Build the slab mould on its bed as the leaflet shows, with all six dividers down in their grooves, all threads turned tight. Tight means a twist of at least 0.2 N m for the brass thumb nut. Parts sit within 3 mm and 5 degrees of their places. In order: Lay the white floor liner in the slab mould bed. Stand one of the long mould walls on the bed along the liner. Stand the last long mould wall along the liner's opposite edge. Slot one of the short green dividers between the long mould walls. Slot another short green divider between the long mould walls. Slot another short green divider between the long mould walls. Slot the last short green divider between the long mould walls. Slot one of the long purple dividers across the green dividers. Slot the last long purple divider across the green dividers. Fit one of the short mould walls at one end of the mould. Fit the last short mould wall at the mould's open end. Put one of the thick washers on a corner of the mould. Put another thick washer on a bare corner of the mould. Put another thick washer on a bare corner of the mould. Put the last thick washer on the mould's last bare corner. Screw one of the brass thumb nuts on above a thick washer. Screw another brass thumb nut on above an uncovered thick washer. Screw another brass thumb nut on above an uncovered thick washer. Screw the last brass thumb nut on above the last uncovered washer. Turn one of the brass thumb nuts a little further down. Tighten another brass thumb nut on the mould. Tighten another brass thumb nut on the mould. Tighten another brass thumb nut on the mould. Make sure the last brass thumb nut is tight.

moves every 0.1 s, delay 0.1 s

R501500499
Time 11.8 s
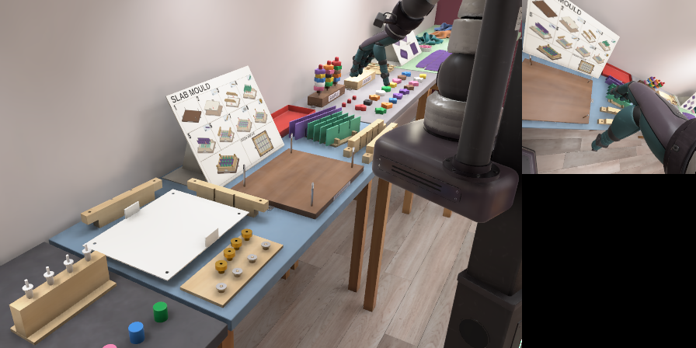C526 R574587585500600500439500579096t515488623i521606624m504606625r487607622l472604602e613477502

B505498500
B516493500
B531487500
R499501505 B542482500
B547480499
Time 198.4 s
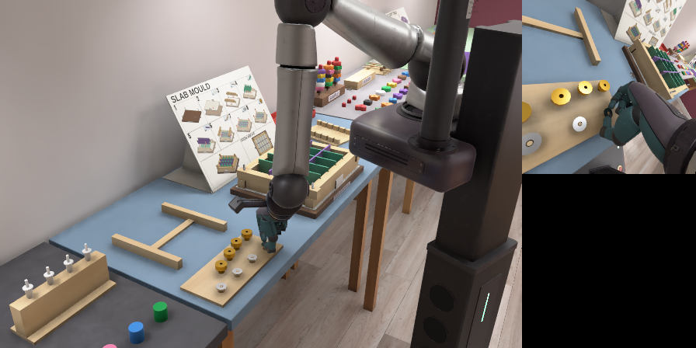C526 R504664493500600500476500597008t518529606i518562608m506544573r490540565l479539558e519526481

R501487501m500500497r500500497
R501473504500501500500m500500497r500500497l501501498
R500461510500505500500i501495498m500500497l501501498
R496459526500513500500m500500497r500500497l500501498e511465530
R493465543500522500500e507472539
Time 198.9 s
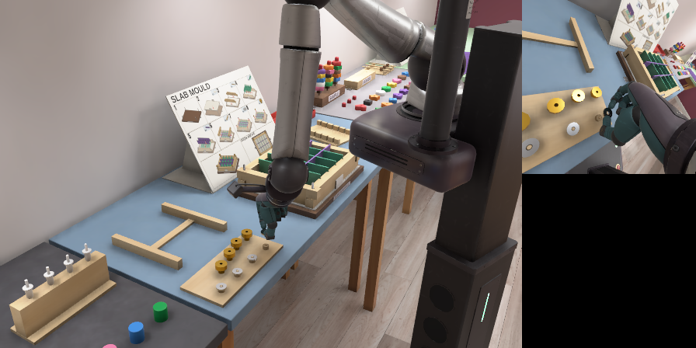C526 R503651499500600500485500599008t518530607i518562608m506544568r490540560l479540555e523515488

R490475557500529500500t499504497m500500497r500501498l500500498e501483545
R489483563500532500500e498491548
R489487565500533500500e496497548
R489489566500533500500m500501498r500501499l500501499e497500548
R489488565500533500500e498502547
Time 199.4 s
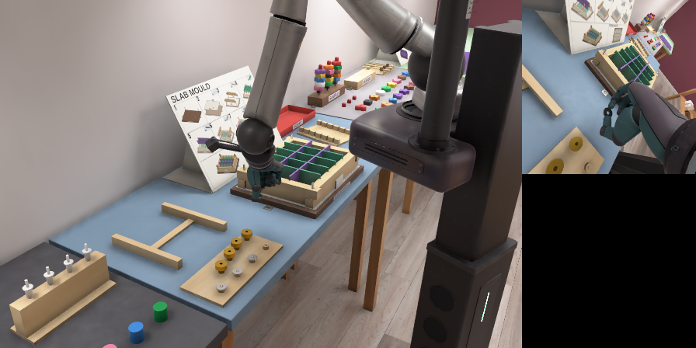C526 R498643526500600500533500594008t517530607i518562608m506544565r490541558l479541553e522510508

R489489565500533500500e499505546
R490488565500533500500t500503498r499501499e500508544
R490489565501533500500
R490491565501534500500
R490496562500532500500
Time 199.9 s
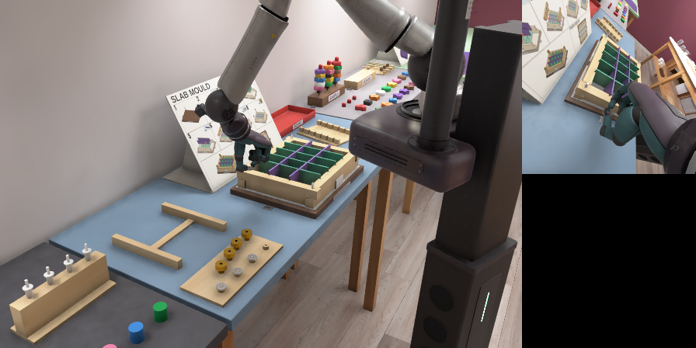C526 R492639555500600500576500565008t518530607i518562608m506545564r490542557l478541552e522514528

R492508549500525500500e497527544
R495517533500517500500
R499516516
R500509506
R501502501
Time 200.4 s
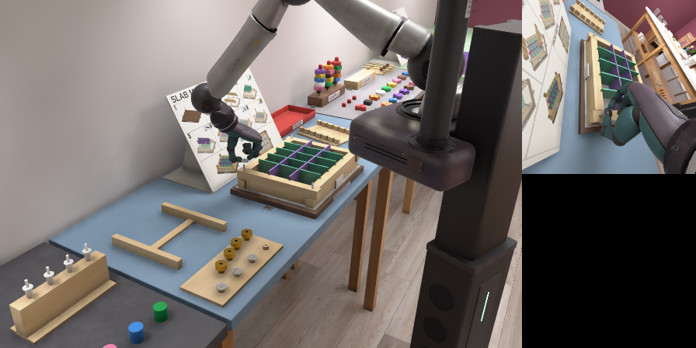C526 R489644567501600500587499549008t518530607i518562608m506545564r490542557l478541552e520523541

R501499500500500501500
hold
R501500500
R501505500500501501500
R501509500
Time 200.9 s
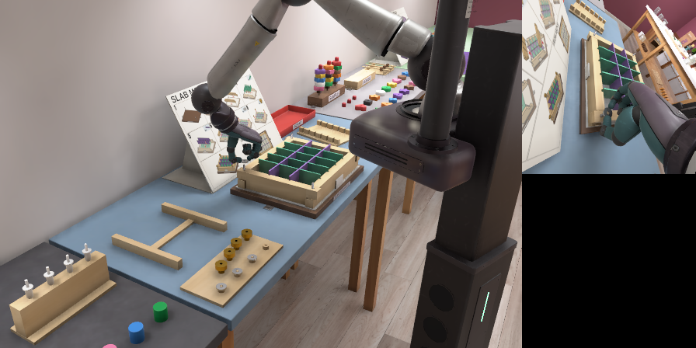C526 R489645567500600500587500548008t518530607i518562608m506545564r490542557l478541552e520524541

R501508500
R501504500
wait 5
R502499499
hold
hold
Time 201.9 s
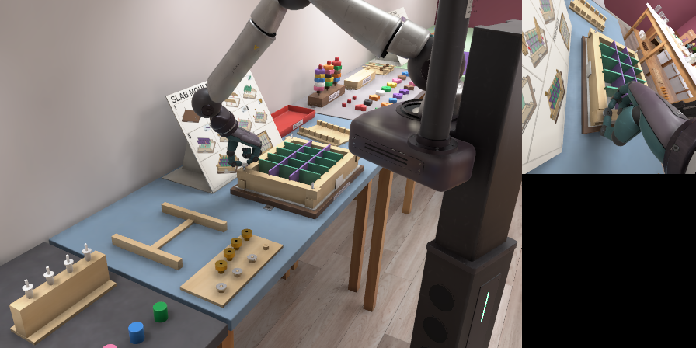C526 R489647567500600500588501548008t518530607i518562608m506545564r490542557l478541552e520525542

hold
R501502500
R501505500
R501508499
R501507499
R501505499
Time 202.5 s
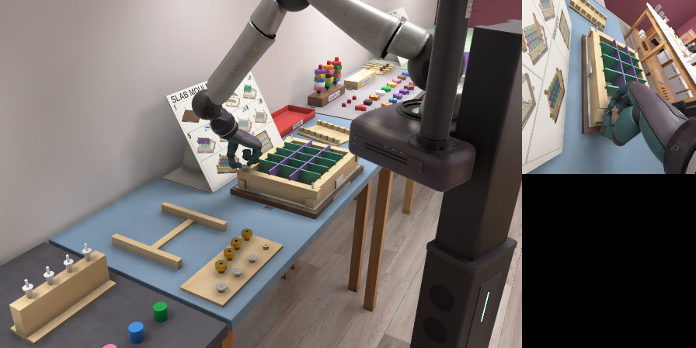C526 R489649567500600500588500548008t518530607i518562608m506545564r490542557l478541552e519527542

hold
hold
hold
Rt500502499i501496498
Rt500501499i500499499
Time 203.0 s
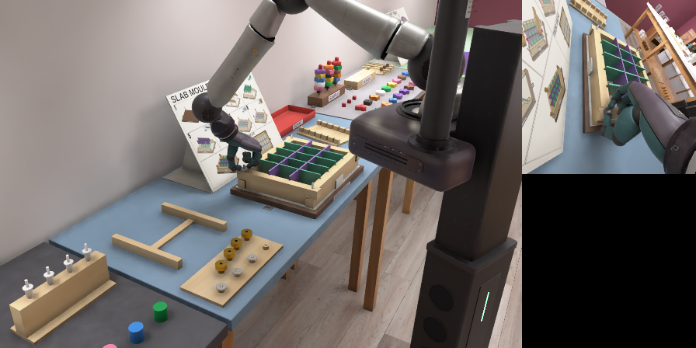C526 R489650567500600500588501548008t518530607i518562608m506545564r490542557l478541552e519528542

Rt500499500i500501500
Rt500496501i500503500
Rt500494501i500505500
Rt500493501i499508500m500499505r500499504l500498502
Rt499496499m500499507l500498503
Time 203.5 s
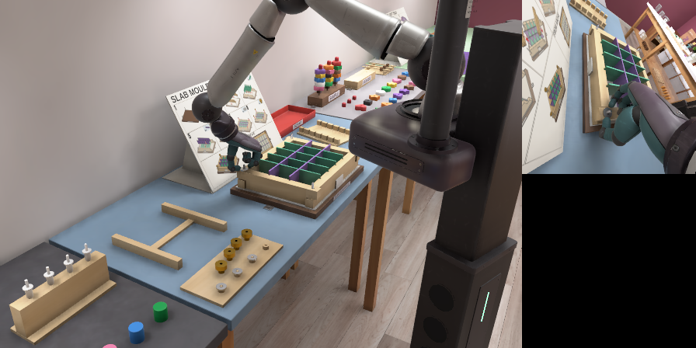C526 R489650567500600500588501548018t518524608i518569608m506544566r490541559l478540553e519528542

Rm500499507l500499502
Ri499501499m500500505r500500502l501500502
Rm500500504r500500502
Rl501500502
Rr500500502
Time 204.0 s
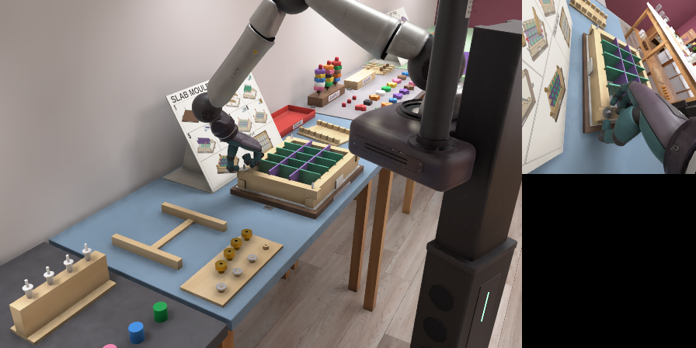C526 R489650567499600500588501548019t517523607i517571607m506543574r490541563l479540557e519528542

R502497499500499500500r500500502l500500502
R502488494500497500500r500500502
R502479485500493500500r500500502l500500502
R504480467500486500500
R505490451500479500500r500499501e500479467
R506500439500474499500e496485459
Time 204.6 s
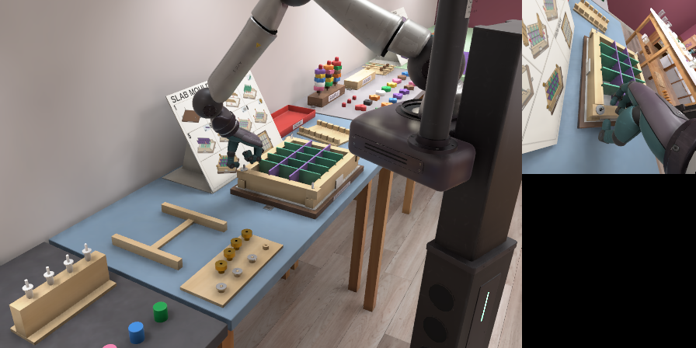C526 R490644557500600500579501561019t517523607i517571607m506543574r490541566l478539559e520520536

R505505436500472500500e494490457
R506506436500472500500e495493458
R506507437500472500500e496495458
R507507437500473500500e496498457
R506507437500473500500e497500456
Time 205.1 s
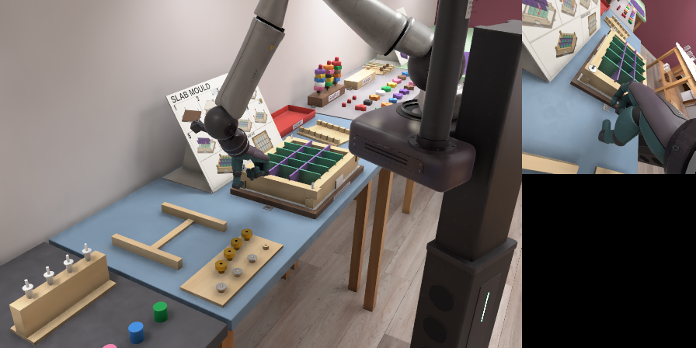C526 R492647532500600500550500586019t517523607i517571607m506543574r490540566l478539559e518517517

R506507436500473500500
R506507436500472500500
R506507436500472500500
R506507437500472501500
R507509437500473501500e504508456
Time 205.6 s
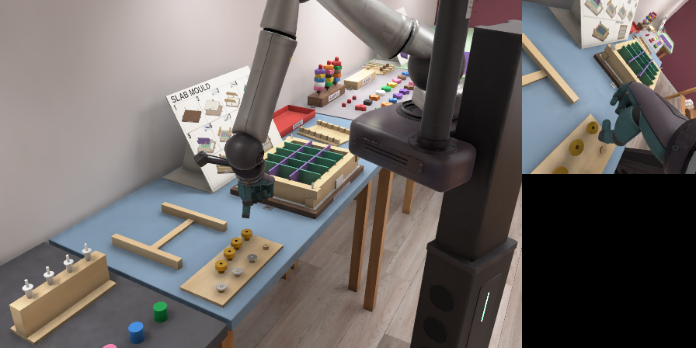C526 R495651500500600500506500600019t517523607i517571607m506543574r490540566l478539559e519518498

R506511440500474500500e505510457
R505514451500479500500
R504515465500485500500
R503512482499492500500
hold
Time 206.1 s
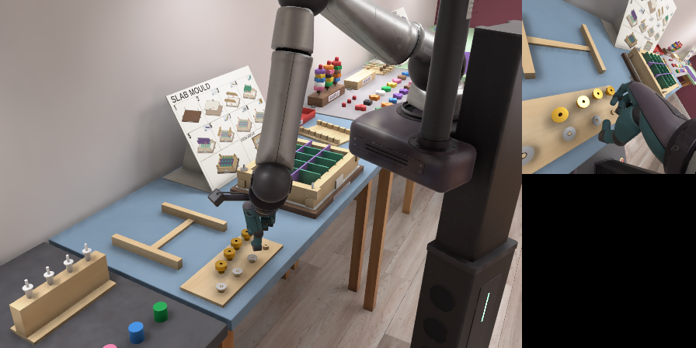C526 R497656481500600501477499597019t517523607i517571607m506543574r490540566l478539559e520523483

hold
R501500500
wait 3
R500499501
hold
hold
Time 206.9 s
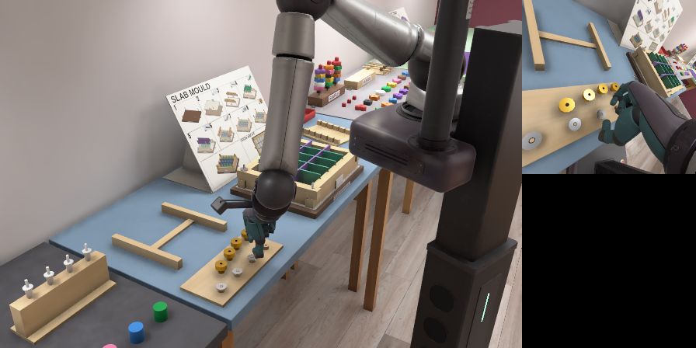C526 R497657480500600500476500597019t517523607i517571607m506543574r490540566l478539559e520523483

hold
hold
R500507501500499501500
R500514501
R500518501
R501517500
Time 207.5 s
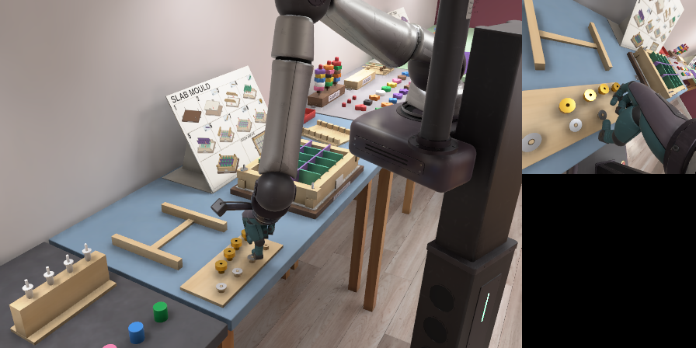C526 R497660481500600500475500597019t517523607i517571607m506543574r490540566l478539559e519527482

R501511501
hold
R501501501
R501500500
hold
Rt501505500i501495500
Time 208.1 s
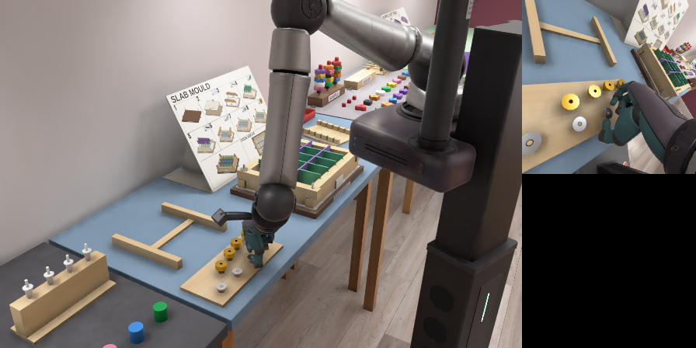C526 R497664481500600500475500597019t517523607i517571607m506543574r490540566l478539559e518529481

hold
hold
Rt500502500i500495500
Rt500501500i500495500
Rt500502500
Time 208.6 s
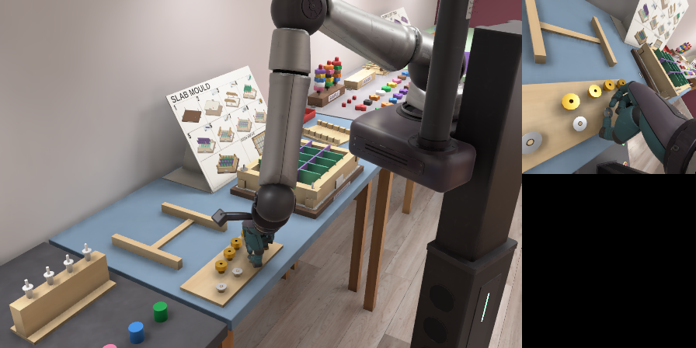C526 R497664480500600500475500597010t517528607i518563608m506543574r490540566l478539559e518529481

Rt500503500i501495500
Rt500504500i501495500
Rt500500499i500499499
Rt500503498i500497498m500500498r500500498l501500499
R501499500m500500497r500500497l501500497
R501494500t501505498i501496498m500500497
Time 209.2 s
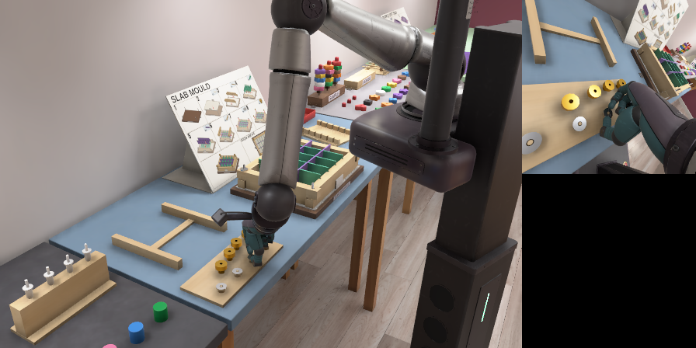C526 R497664480500600500475500597008t517529607i518562608m506543573r490540565l479539559e518529481

R501487501i501495498m500500497r500500497
R501473501t500503498m500500497r500500497l500500498
R503460504501502500500m500500497l500500498e513467510
R511453514500509500500m500500497r500500497l500501498
R520456527500518500500
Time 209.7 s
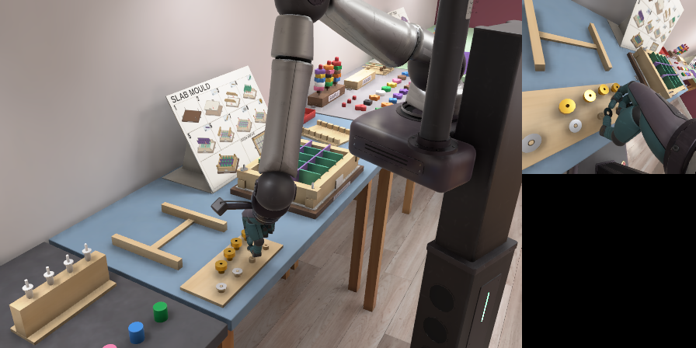C526 R498651482499600500478500598008t518530607i518562608m506543568r490540560l479540554e522519485

R529468541500526500500m500500497r500501498l500501498
R534480549500532499500
R537488553500535499500e504485532
R538491554500536499500m500501499r500501499
R538492554500535500500
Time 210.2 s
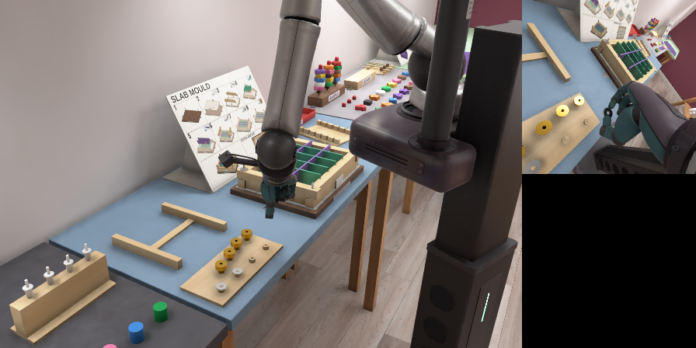C526 R511642503500600500525500597008t518530607i518562608m506544565r490541558l478541553e525508500

R538492555500535500500
R538492555500535500500
R538492554500536499500e510489541
R539494554500535499500e511492541
R537499551500534499500e509496540
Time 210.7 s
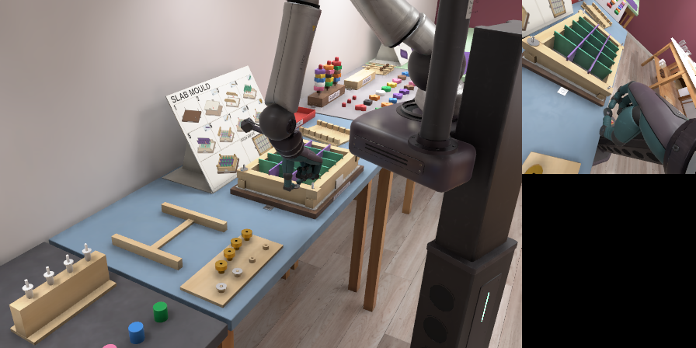C526 R527639527500600500571500570008t518530607i518562608m506544564r490541558l478541552e529502518

R530510541500526500500
R520519527500518500500
R511517513
R504509505500504500500
R502502501
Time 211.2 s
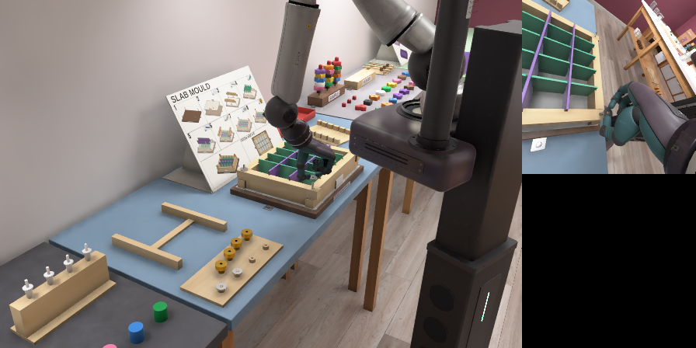C526 R535644539500600500587500549008t518530607i518562608m506544564r490541558l478541552e528506528

hold
hold
hold
R501505500
R501510500
R501509500
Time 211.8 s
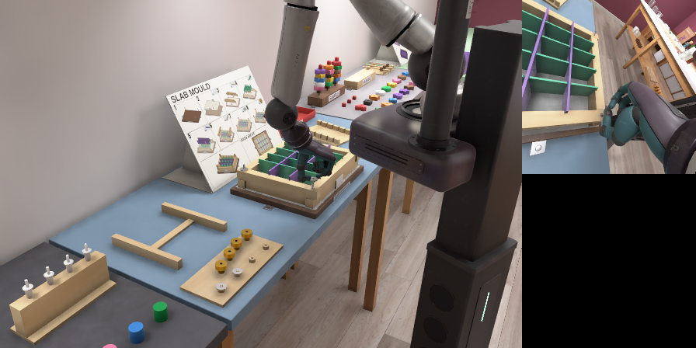C526 R535646539500600500587500548008t518530607i518562608m506544564r490541558l478541552e526508528

hold
hold
hold
hold
R501503500
R501506500
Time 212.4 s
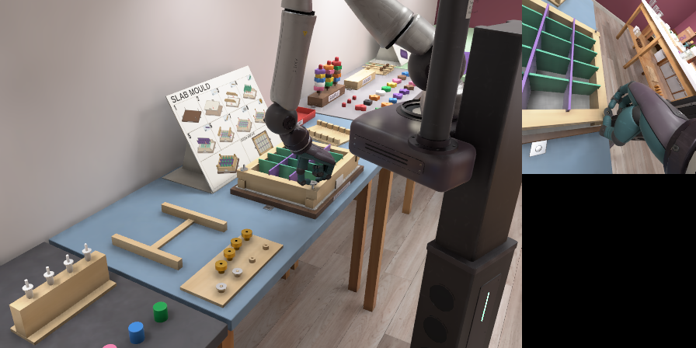C526 R535647539500600500587500549008t518530607i518562608m506544564r490541558l478541552e525509528

R501508500
R501507499
R501505499
hold
hold
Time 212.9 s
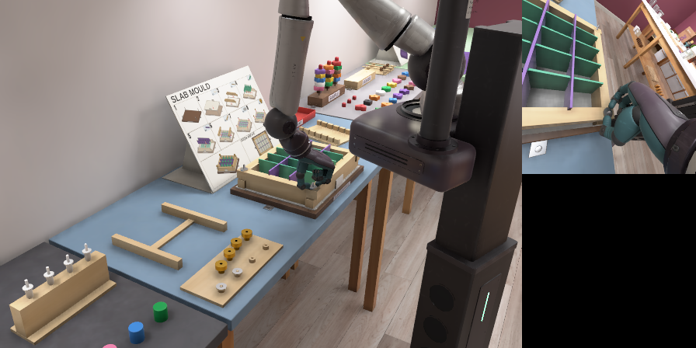C526 R535650539500600500587500549008t518530607i518562608m506544564r490541558l478541552e523512528

hold
Rt499502499i501496498r500501499
Rt500501500i500498500r500501500
Rt500499500i500501500r500499500
Rt500496501i499503500r500499500
Rt500494501i500506500
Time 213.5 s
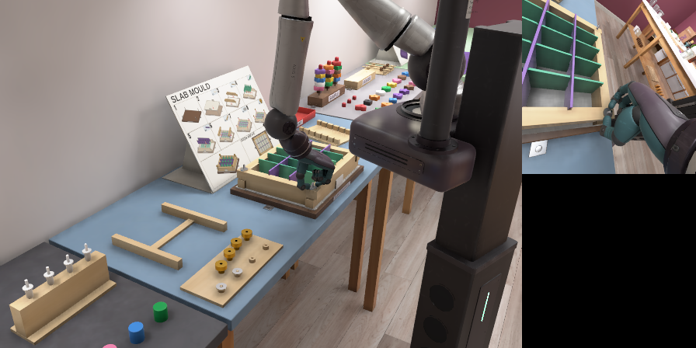C526 R535650539500600500587500549010t518529607i518563608m506544564r490541558l478541552e523512528

Rt499494500i499508500m500499504r500500503l501499502
Rt499496499m500500506r500500504l501498503
Ri499503499m500500506r500499503l500499505
Rt500500499m500500506r500500502
Rr500500502l500500503
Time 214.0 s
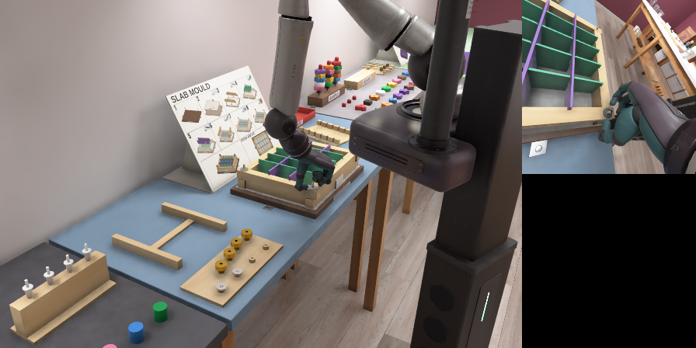C526 R535650539500600500587500549020t517523607i517570608m506544571r490540561l478539557e523512528

Rr500500502
Rr500500502l500500502
R501497500500499499500r500500502l500500501
R500485497500498500500r500500502
R496473492500496500500r500500502
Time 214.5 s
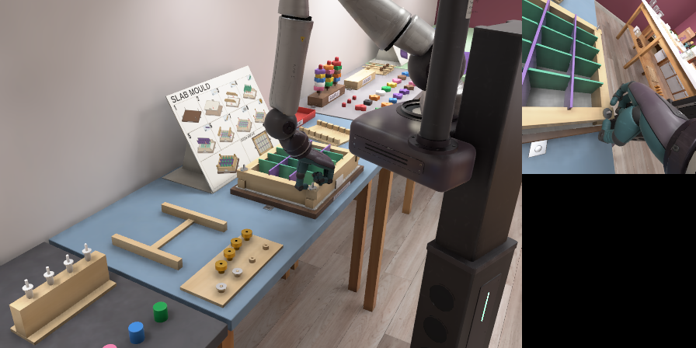C526 R535649539500600500587500549019t517523606i517570608m506544574r490541565l478539559e524510528

R487472478500489500500e513478479
R477481463500481500500m500500501
R469495451500475500500
R467504447501472500500
R467509447500472500500
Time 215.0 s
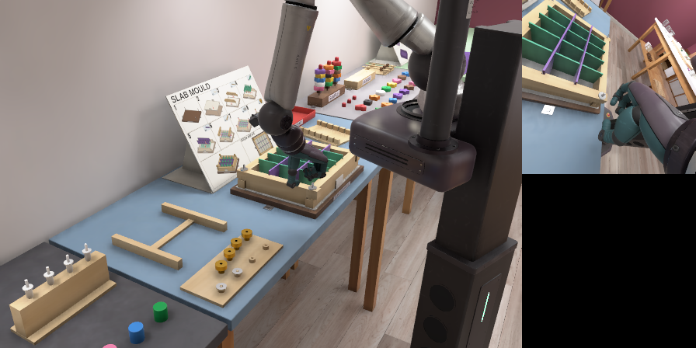C526 R525642523501600500570500572019t517523606i517570608m506544575r490541566l478539559e526506516

R466510446500471501500e488516458
R466510447500472501500e490517458
R466511446500472501500e491518458
R466511446500472500500e492519463
R466511446500471500500e494519464
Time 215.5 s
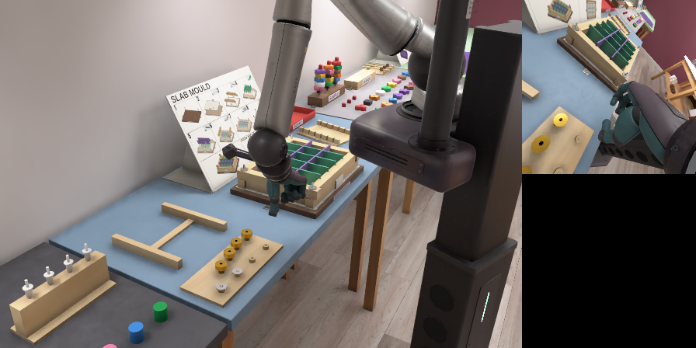C526 R509647499501600500533499594019t517523606i517570608m506544575r490541566l478539559e521514498

R466510447500471501500e496519465
R466510447499472501500e498519466
R466511447499472501500
R468513449500473501500
R474516459500478501500
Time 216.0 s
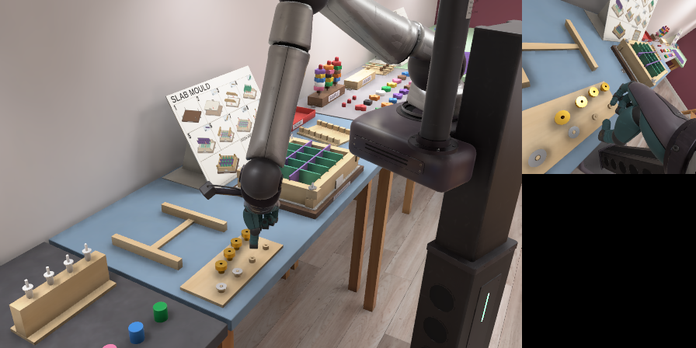C526 R494652475500600500490500599019t517523606i517570608m506544575r490541566l478539559e520523483

R482518471500484501500
R490513485
hold
hold
hold
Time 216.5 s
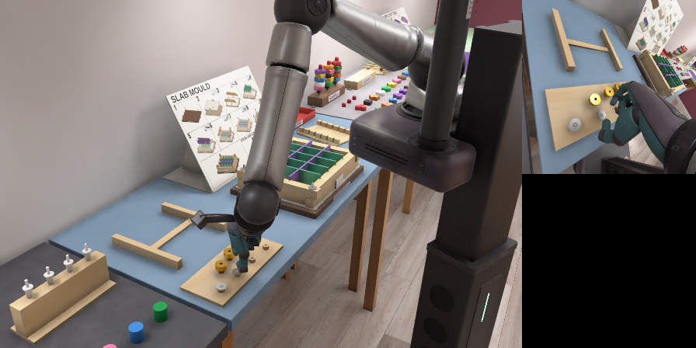C526 R489657467500600500476500597019t517523606i517570608m506544575r490541566l478539559e519528479

R501507501499500500500
R500514501
R500519501
R500518501
R501512500
hold
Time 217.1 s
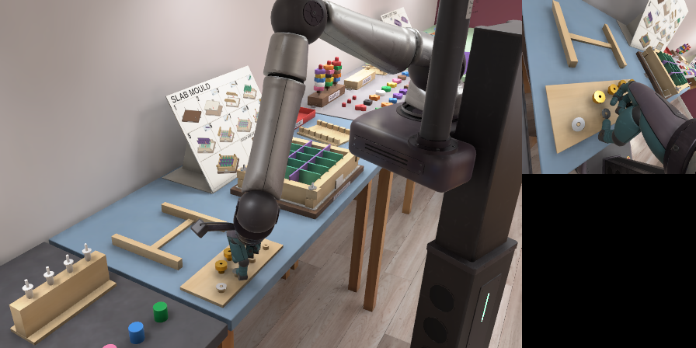C526 R489664468500600500476500597019t517523606i517570608m506544575r490541566l478539559e518534478

R501501500
hold
hold
Rt500505500i500495500
hold
hold
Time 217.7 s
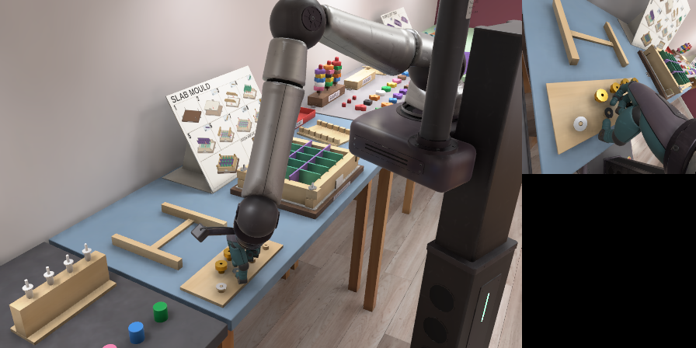C526 R489664467500600500476500597013t517527606i517566608m506544575r490541566l478539559e517534477

Ri500495500
Rt500501500i500495500
Rt500497500i501495500
Rt500496500i501495500
Rt500500499i500499500
Rt500504499i500497498m500500498r500500498l501500499
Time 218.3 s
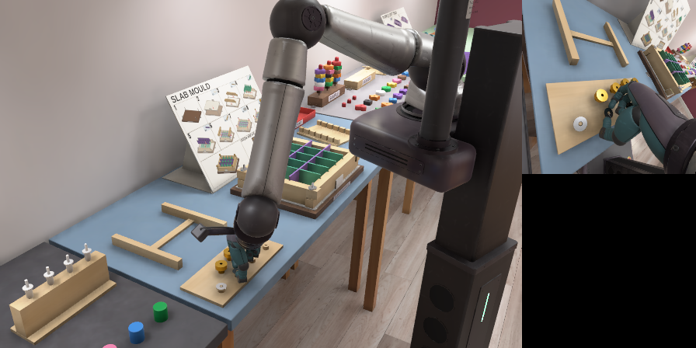C526 R489664468500600500476500597012t517526606i518561608m506544575r490541566l478539559e517534478

Rt500506499m500500497r500500497l501500497
Rt501504499i501497498m500500497
Rt501502500m500500497r500500497
R501497501i500497499m500500497r500500497l500501498
R501492501i500497499m500500497
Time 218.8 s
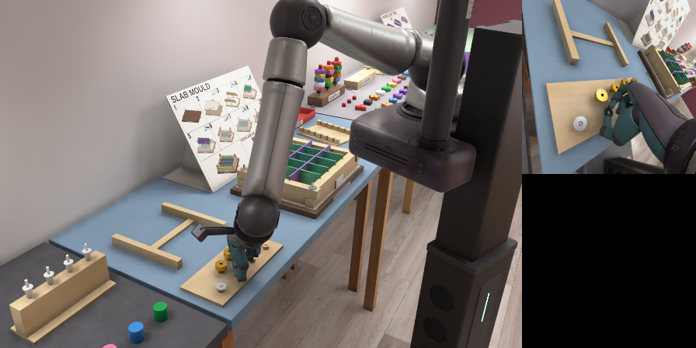C526 R489664467500600500476500597008t518530607i518562608m507544570r490540562l479539556e518534478

R501480501t499501499r499501498e505484502
R501466501e509472506
R506456509500502500500
R515455522500507500500
R524463537500512500500
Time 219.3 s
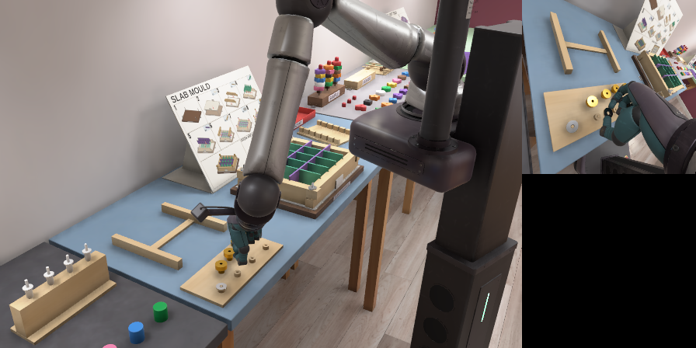C526 R491650470500600499478500598008t518530607i518562608m507544568r490541560l479540555e521522482

R532477547500516500500
R536489553500519500500e507478524
R537495556500520499500e505483524
R537495557500520499500
R538495557500520499500
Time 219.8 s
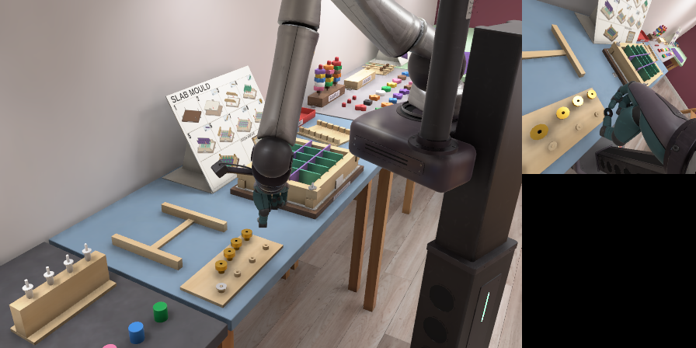C526 R507643496500600499509501600008t518530607i518562608m507544568r490541560l479540555e525510494

R538495557501520500500
R538496557501520500500
R538496557501519500500e506489527
R538496557500519500500e507489528
R538495557500519500500e507490529
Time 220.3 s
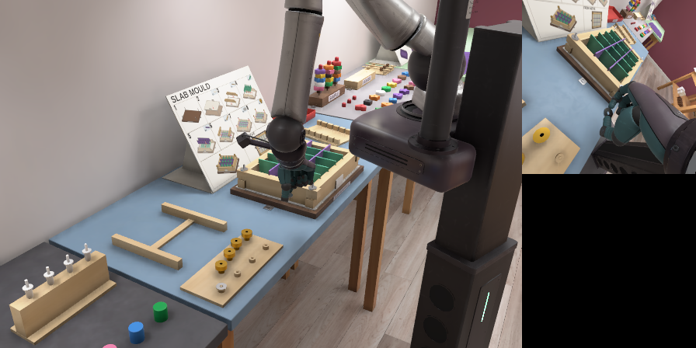C526 R523642522499600500538501593008t518530607i518562608m507544568r490541560l479540555e527505507

R538495556500520499500e507491532
R538496556500520499500e508493533
R538496556500520500500
R538496557500519500500
R538495557501519500500
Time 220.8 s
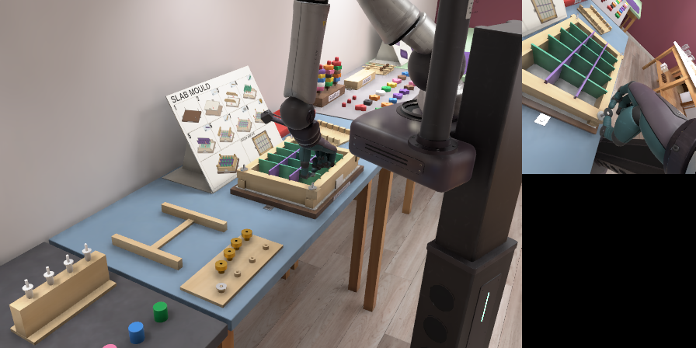C526 R538640547499600499564501577008t518530607i518562608m507544568r490541560l479540555e531501522

R539495557501520499500
R538495556501520500500e515498539
R538495556500520500500e517498539
R538496556500519500500
R539496556500519500500
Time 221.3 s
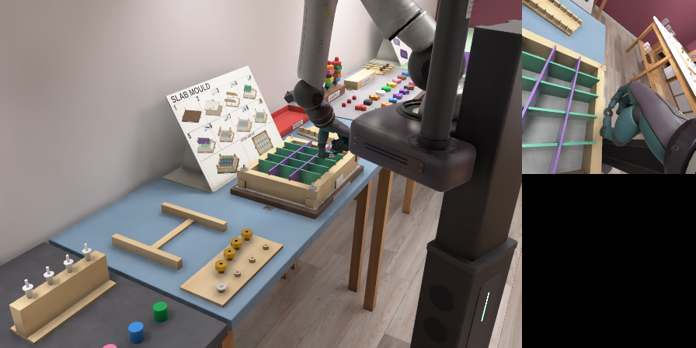C526 R554638573500600500584501554008t517530607i518562608m507544568r490541560l479540555e538500540

R539496556500519500500
R538497556501520500500
R538500556501520500500
R533508548500517499500e517516536
R524518534500512500500e506523531
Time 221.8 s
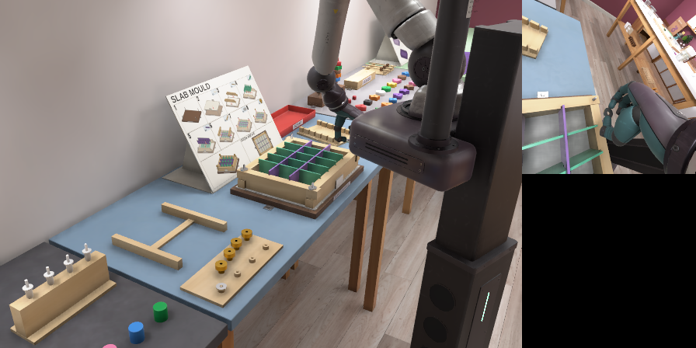C526 R568638595500600500595500530008t517530607i518562608m507544568r490541560l479540555e549503559

R514521519
R507514508501503500500
hold
hold
hold
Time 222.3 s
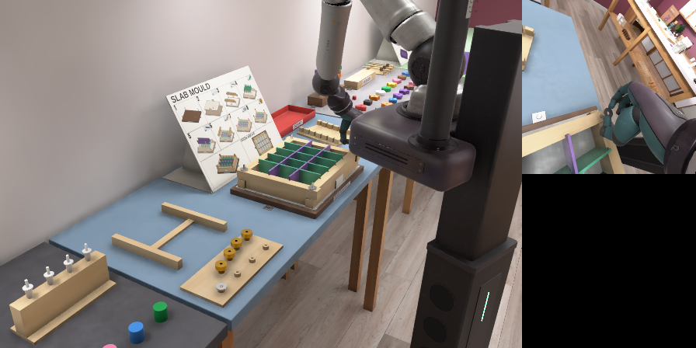C526 R572644600500600500597500524008t517530607i518562608m507544568r490541560l479540555e548508565

hold
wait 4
R499504499
R498508499
R498508500
hold
